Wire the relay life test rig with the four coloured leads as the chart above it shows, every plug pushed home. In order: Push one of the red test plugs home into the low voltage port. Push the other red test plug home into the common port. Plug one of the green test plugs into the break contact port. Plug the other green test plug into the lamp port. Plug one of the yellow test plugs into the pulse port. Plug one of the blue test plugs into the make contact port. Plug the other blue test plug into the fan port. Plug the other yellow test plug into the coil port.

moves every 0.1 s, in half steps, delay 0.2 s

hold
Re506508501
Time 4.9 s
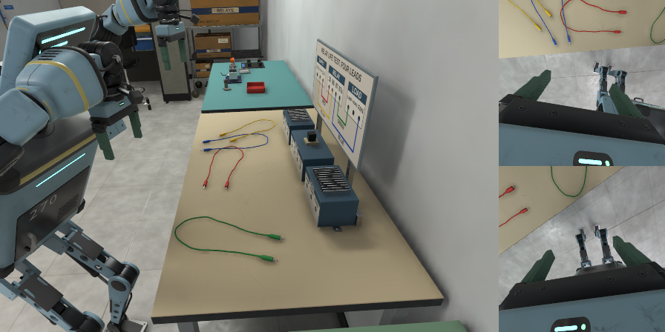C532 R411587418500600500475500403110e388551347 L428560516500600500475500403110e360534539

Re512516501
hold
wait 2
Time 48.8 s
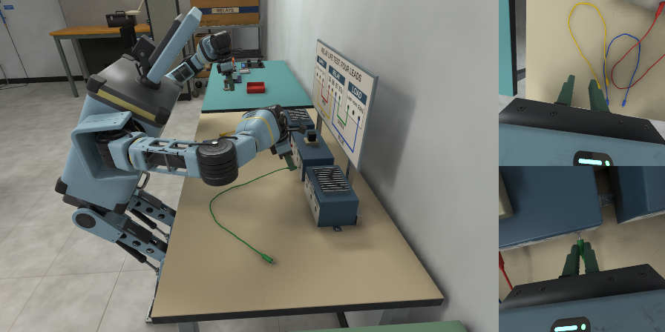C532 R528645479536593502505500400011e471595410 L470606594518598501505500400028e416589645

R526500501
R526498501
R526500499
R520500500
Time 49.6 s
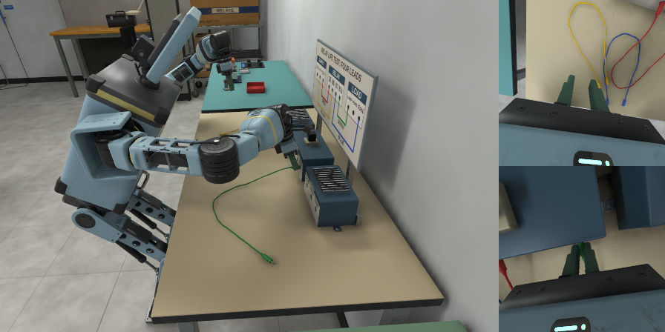C532 R531644479534594502506500400011e472595413 L469606594518598501505500400028e416589645

hold
hold
R496500500500500502517
hold
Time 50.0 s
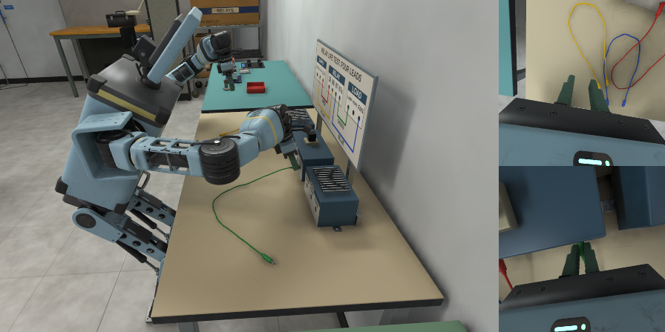C532 R531644479535594502506500400011e472595412 L470606594518598501505500400028e416589645

R498498500
hold
R496492500
R490482499
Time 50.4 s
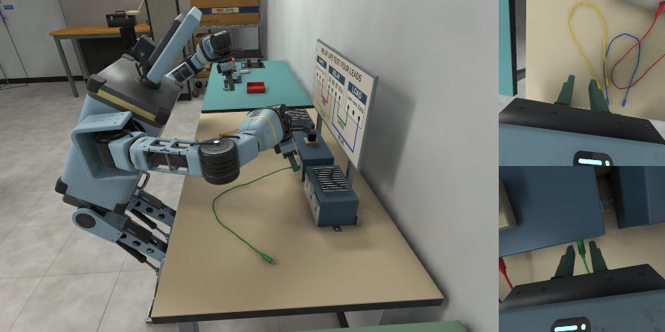C532 R530644479534594502506500400028e471595412 L470606594518598501505500400028e416589645

R481470490
R470460477e484476466
R464462448500504500500e474478447
R461472415500508500500e458484423
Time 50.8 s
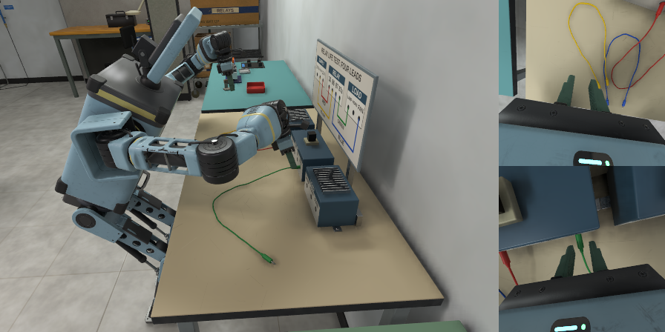C532 R527639478534594502506500400028e471594410 L470606594518598501505500400028e416589645

R462482391500510500500
R464494377500514502500
R467500369500518502500
R467504367500520502500
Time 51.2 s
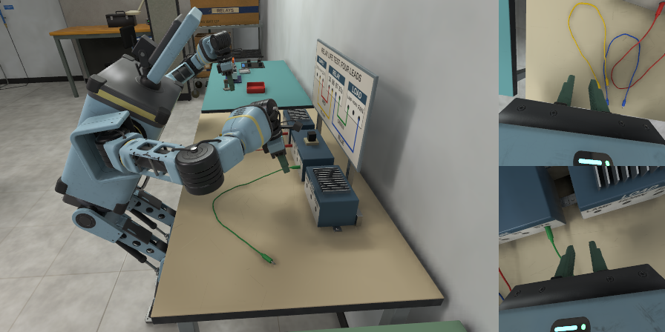C532 R518634455535594499498500400028e459591390 L470606594518598501505500400028e416590645

R467504369500522500500e416508422
R467504369500522500500e413504432
R467504369500522500500
R464506371500520502500
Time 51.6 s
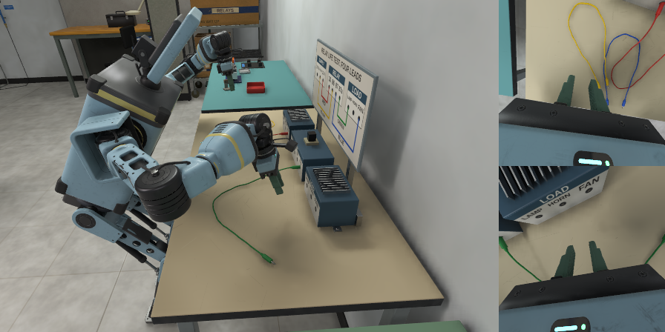C532 R512634429534594495484500401028e445593376 L470606594518598500505500400028e416589645

R466508371500516502500
R467510380500514500500
R472514394498510500500
R479520417
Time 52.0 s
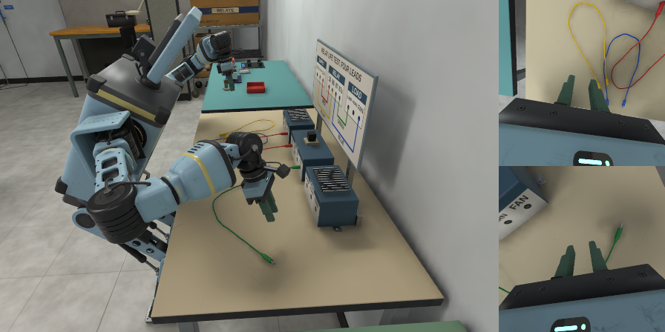C532 R505636401533594491471501404028e425596364 L470606594518598500505500400028e416589645

R486524446500502500500
R493524473
R497518492
hold
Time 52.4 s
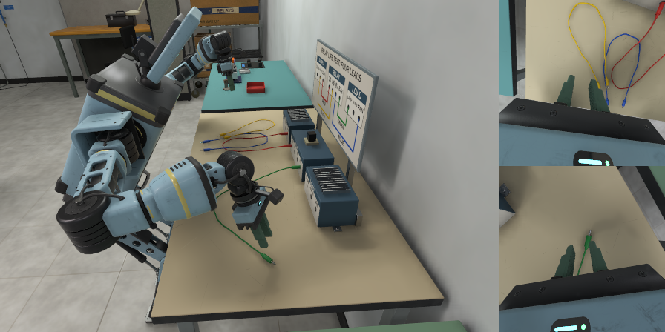C532 R500640385532594489467501406028e412598360 L470606594518598501505500400028e416589645

hold
hold
R506504501500510500500
R510512501500524500500
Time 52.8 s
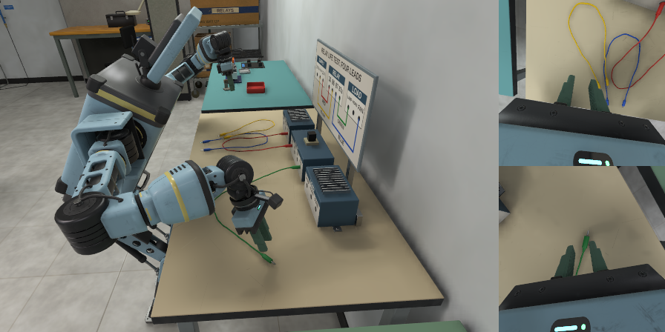C532 R500642385532594489467500406028e411598360 L470606594518598501505500400028e416589645

R506518497500540502500
R501520490498552500500
R497524490498548500500
R497526494500536500500
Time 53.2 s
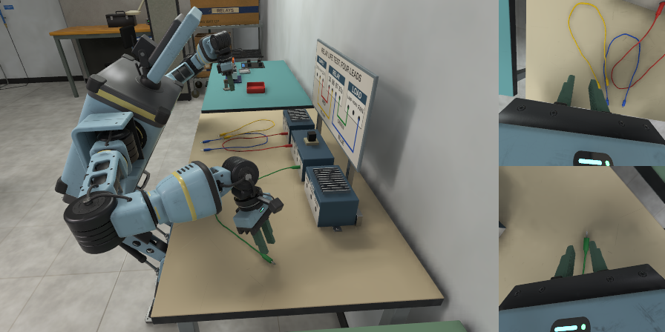C532 R501645384529594482447500415028e415598361 L470606594518598501505500400028e416589645

R498528496500520500500
R500530498
R500524500
R500514502500498500472e502496500
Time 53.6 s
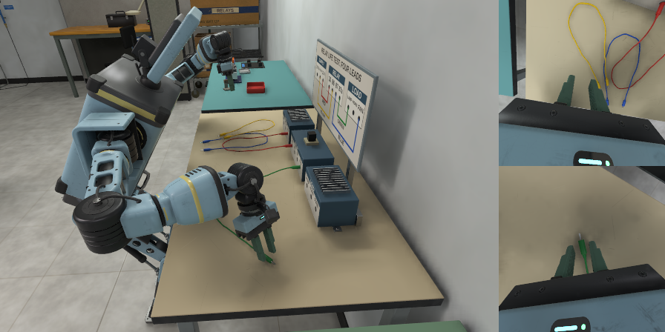C532 R501651383524594476429500430028e418600362 L470606594518598501505500400028e416589645

R500506500e502496500
R500502500500500500500e502498500
Re500500500
hold
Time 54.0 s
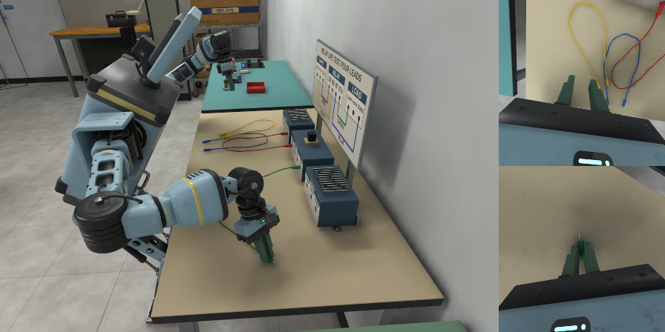C532 R501653383524594476430500429011e418599362 L470606594518598501505500400028e415589645

hold
hold
R500490498
R500474500
R503456508500498500500
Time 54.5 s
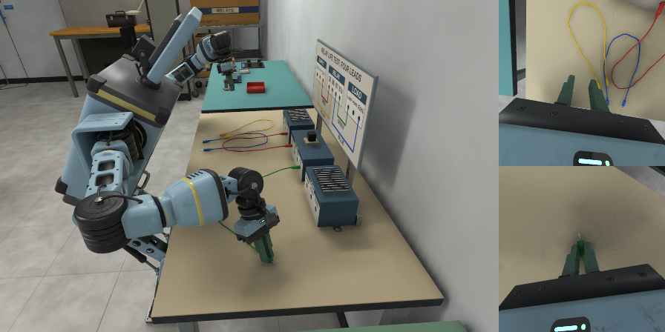C532 R501653383524594476429500429011e418599362 L470606594518598501505500400028e416589645

R504448517500496500500
R508450533500490500500
R514454552500484500500
R520464571500476500500
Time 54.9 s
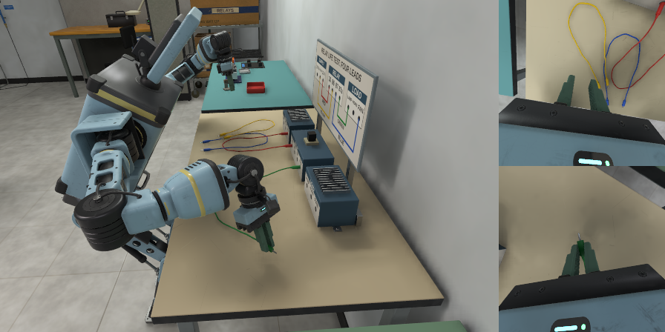C532 R502644385525594476431500428011e419598362 L470606594518598501505500400028e416589645

R524474589500468500500e548486520
R528484606500460500500e556484524
R529490620500452500500e563486533
R530498626500448500500e566490538
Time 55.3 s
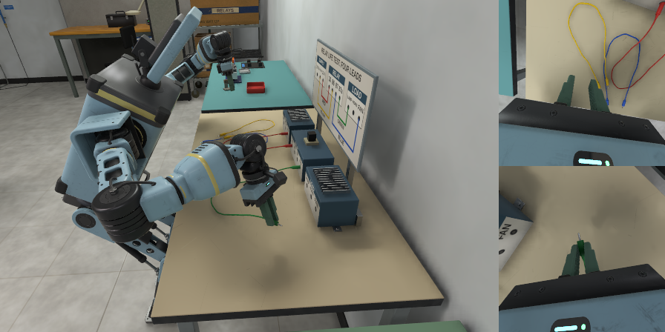C532 R506636402529594482448500415011e427596365 L470606594518598501505500400028e416589645

R530502626502448500500
R529508618502452500500
R528510608500460500500
R530514588500470500500
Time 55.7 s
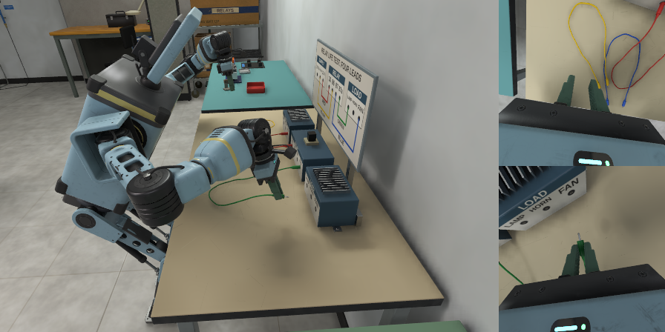C532 R512636430533594494483500401011e442593374 L470606594518598501505500400028e416590645

R536520571502480500500e545502543
R539526549500488498500e536500538
R539526533500494498500e529508531
R530522516
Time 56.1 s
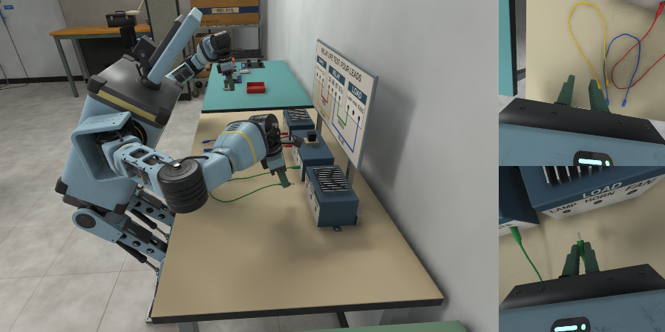C532 R520640448533594501504500400011e454594384 L470606594518598501505500400028e416590645

R520518504
R512506499
hold
hold
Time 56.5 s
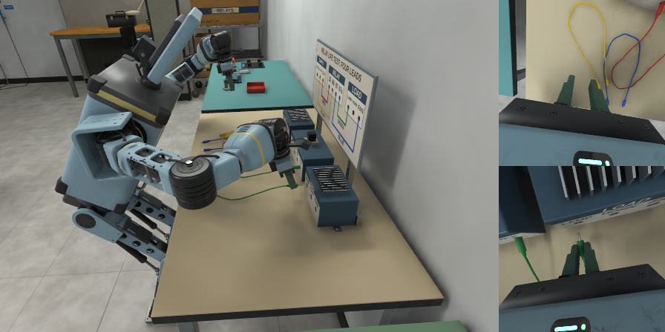C532 R525644451534594502505500400011e459596389 L470606594518598501505500400028e416590645

hold
R504498496500498498500
R509498493500498496500
R511500493
R510500497500500498500
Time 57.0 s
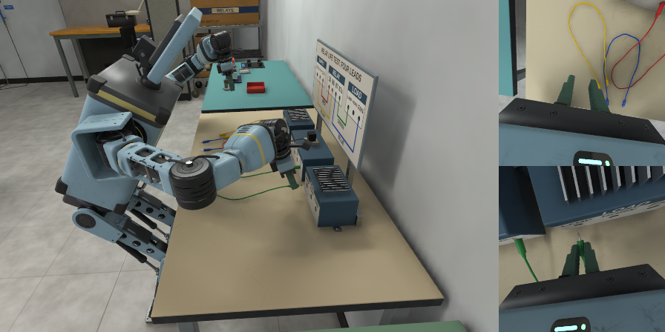C532 R526644451535594502506500400011e459596389 L470606594518598501505500400028e416590645

R510500501
R510500503
R512500501
R514500502
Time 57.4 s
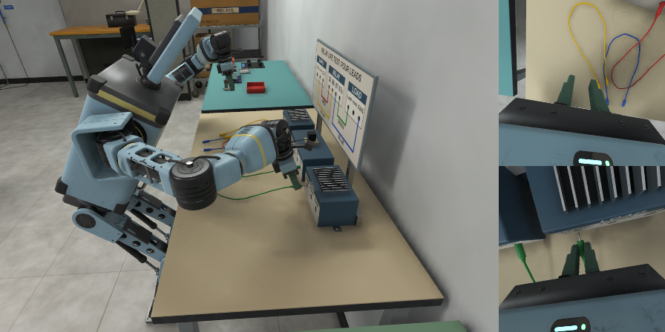C532 R528644450536593502506500400011e459596389 L470606594518598501505500400028e416590645

R516500502
R520500500
R526500501
R526500501
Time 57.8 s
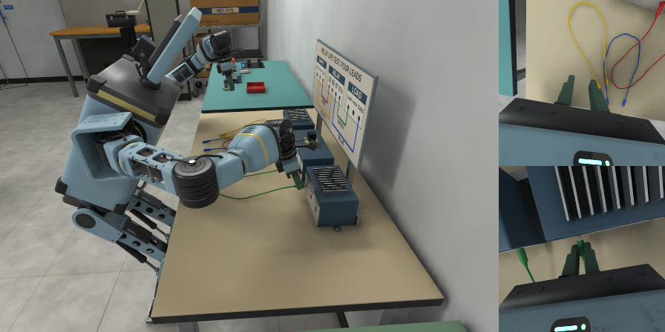C532 R531644450536593502506500400011e460596391 L470606594518598501505500400028e416590645

R526500501
R518500500
R512500499500500498500
R504500498
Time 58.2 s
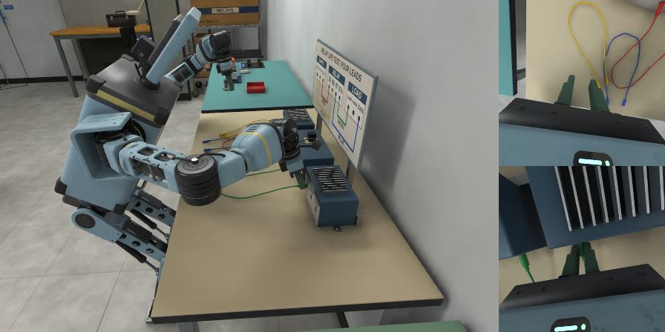C532 R533644450534594502506500400011e461597393 L469606594518598501505500400028e416590645

R500500500500500498500
R498500500
hold
hold
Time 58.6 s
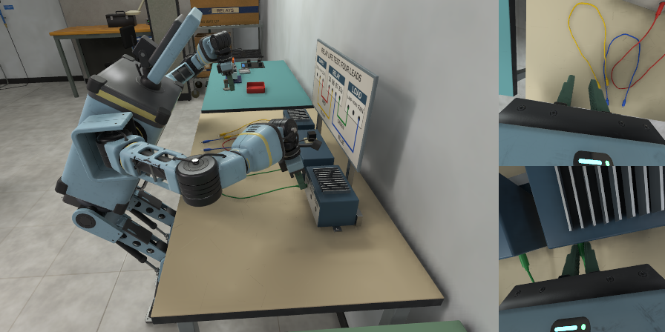C532 R533644450534594502506500400011e461597393 L470606594518598501505500400028e416590645

R498500500500500500517
hold
hold
hold
R496494500 L502506496500502500500
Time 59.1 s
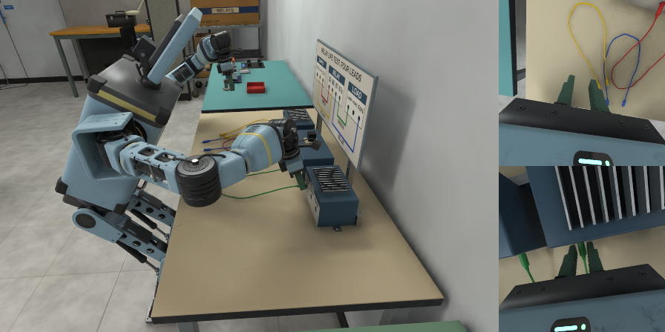C532 R533644450534594502506500400027e461597392 L470606594518598501505500400028e416590645

R492484499 L509514489500506500500
R480468496e489478489 L517524476500520500500
R467454492500500502500 L525532461500544498500
R448442482500500504500 L526538447498568496500
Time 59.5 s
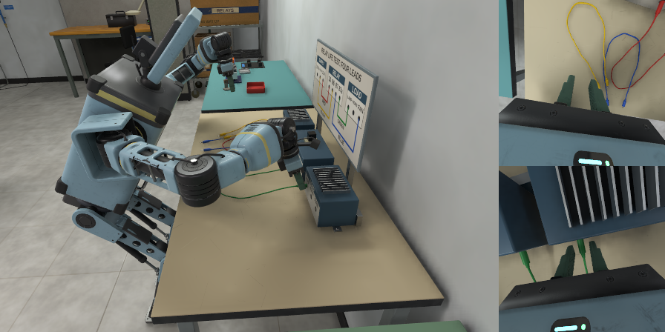C532 R531643450534594502506500400028e461596392 L471608593518598500503500400028e416590645

R427442468499500506500 L521538436499586494500
R412436460501500508500 L512532433497596494500
R403440455501500512500 L502530434494598495500
R399442450498500514500 L493528441494600495500e521512490
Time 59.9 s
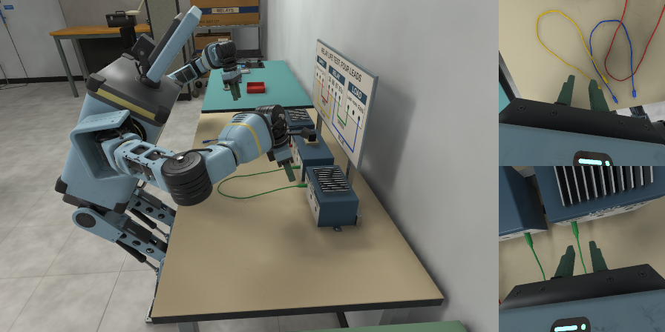C532 R521631446532595502506500400028e455591385 L476615582518598491457500410028e422592643

R399444448498502516500e440478457 L484526446494600495500
R403446449500502514500 L475526453494602497500
R411446454501500512500 L469528458492602499500
R424456459 L465530470492600501500
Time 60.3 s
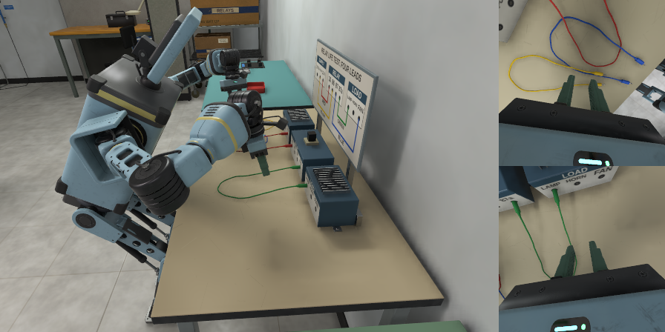C532 R497617434523597501505500400028e439586372 L473622567506597475404499473028e429597640

R442462465499500506500 L462530480494600501500
R457472473 L465534490494598501500
R474482485 L470538497494592503500e520522486
R487490492 L480542500496578504500
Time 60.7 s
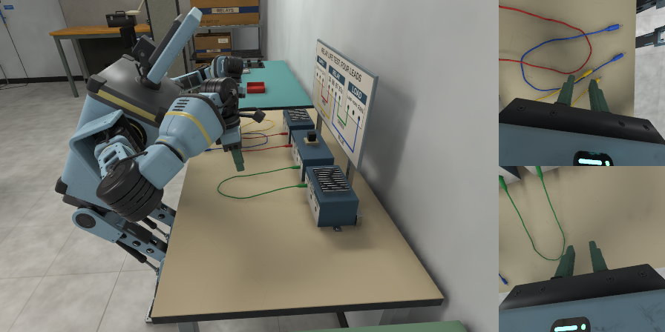C532 R483608426519598501506500400028e431586368 L466628562487595473408499539028e432602637

L492546499498556504500
L498544498500534502500
R500500500 L500532498500514500500
L500518498
